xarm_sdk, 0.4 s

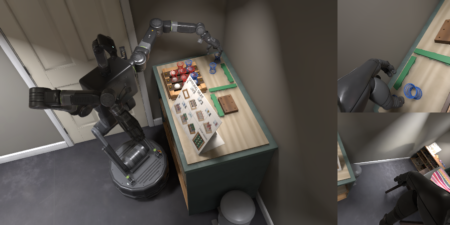R 398 -174 464, 0 0 -100, 100 0 0, 96, tips 15 -12 123, 21 106 124, 4 106 125, -13 107 122, -28 104 102. L 204 770 198, 0 0 -100, -89 -45 0, 61, tips 15 -9 124, 24 -85 125, 6 -85 125, -10 -40 66, -22 -39 60. Base. Camera 1108 -592 1607, -45 42 -79, 75 66 -8
right.set_servo_cartesian([397.5, -174.1, 463.5, -180.0, -0.1, 90.0])
right.set_gripper_position(850)
right.move_thumb(15.0, -12.0, 123.1)
right.move_index(21.1, 105.6, 124.2)
right.move_middle(4.0, 106.3, 125.3)
right.move_ring(-12.5, 106.7, 121.6)
right.move_little(-28.2, 104.4, 102.2)
left.set_servo_cartesian([203.9, 770.0, 198.0, -179.9, -0.3, -63.5])
left.set_gripper_position(539)
left.move_thumb(15.1, -8.9, 124.3)
left.move_index(23.9, -84.8, 125.1)
left.move_middle(6.3, -84.7, 125.2)
left.move_ring(-10.1, -39.8, 65.8)
left.move_little(-21.7, -39.0, 59.7)
base.move(0.0, 0.0, 0.0)

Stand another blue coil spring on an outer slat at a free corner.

right.set_servo_cartesian([397.3, -174.2, 463.5, -180.0, -0.1, 90.0])
left.set_servo_cartesian([204.3, 771.9, 128.0, -180.1, 0.0, -78.3])
left.set_gripper_position(536)
left.move_index(23.8, -84.1, 125.1)
left.move_middle(6.3, -84.9, 125.3)
left.move_ring(-10.2, -39.9, 65.4)
left.move_little(-21.5, -39.8, 59.2)
base.move(-0.1, 0.1, 0.0)
